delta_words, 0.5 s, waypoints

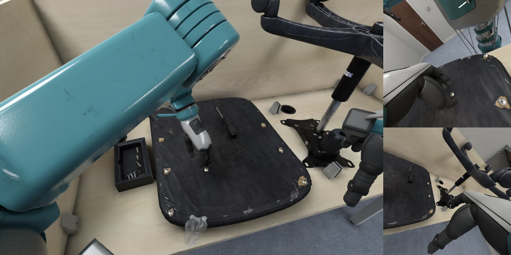R 253 250 174, 0 100 0, 51 0 86, 96, tips 15 -12 123, 21 106 124, 4 106 125. L 17 465 356, 0 100 0, -68 0 73, 29, tips 15 -25 124, 24 -68 126, 7 -69 125. Camera 595, 0 69 73, 100 0 0

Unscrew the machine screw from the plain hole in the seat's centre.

R right 0 tipaway 0 L right 26 down 16 near 4 cw 13 close 1t500500500i500500500m500501500
